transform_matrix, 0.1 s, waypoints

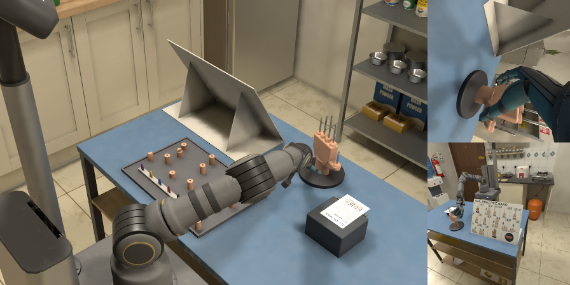R 694 62 82, 67 -21 -71, 36 93 6, 77, tips 13 -6 104, 20 84 105, 5 84 105. Base. Camera -356 -737 1111, 52 61 -59, 76 -65 0
matrix: -0.654 0.355 0.668 0.694 0.293 0.933 -0.209 0.062 -0.698 0.059 -0.714 0.082; gripper: 0.077; thumb: 0.013 -0.006 0.104; index: 0.020 0.084 0.105; middle: 0.005 0.084 0.105
base: 0.000 0.000 0.000

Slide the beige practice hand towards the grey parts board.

matrix: -0.631 0.221 0.743 0.713 0.143 0.975 -0.168 0.078 -0.762 0.001 -0.648 0.070; middle: 0.005 0.085 0.105
base: 0.001 0.000 0.000
